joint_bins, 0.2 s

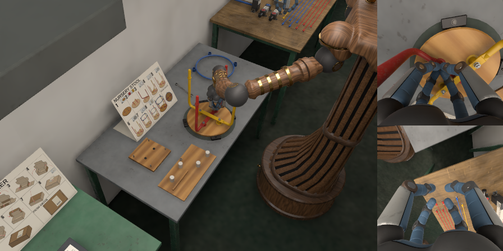R joints 83 87 -83 117 90 -98 98, 539 -487 388, 0 0 -100, 43 -90 0, 40, tips 0 -30 179, 30 0 179, 0 30 179, -29 0 178. L joints 53 78 -118 103 70 -66 49, 610 276 62, 0 0 -100, -99 14 0, 7, tips 0 13 180, 12 0 179, 0 -13 180, -13 0 179. Torso joints 378. Base. Camera -42 1617 1579, 35 -55 -75, -84 -54 1

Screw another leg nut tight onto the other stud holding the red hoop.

128 128 128 128 128 128 128 52 128 128 128 128 128 128 128 128 128 128 128 128 131 120 134 127 122 120 184 5 128 128 128 128 128 128 128 128 128 128 128 128 128 128 128 128
